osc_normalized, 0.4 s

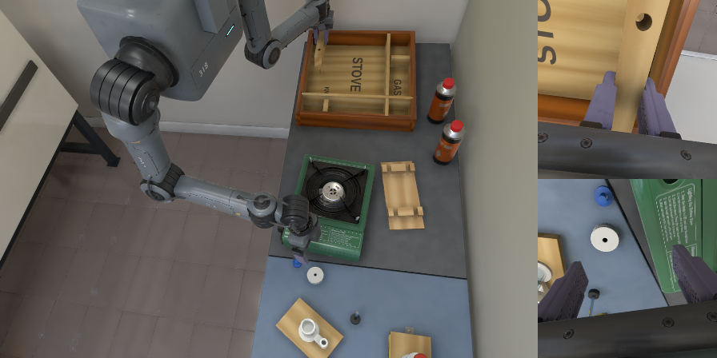R 383 -211 147, 16 0 -99, 0 100 0, 94. L 106 613 144, 0 0 -100, -97 -23 0, 27. Base. Camera 576 -583 1262, -31 41 -86, 90 41 -13

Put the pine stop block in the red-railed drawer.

[0.000, 0.000, 0.000, 0.000, 0.000, 0.000, -1.00, -0.045, 0.054, 0.000, 0.006, 0.007, 0.045, 1.00, 0.000, 0.000, 0.000]
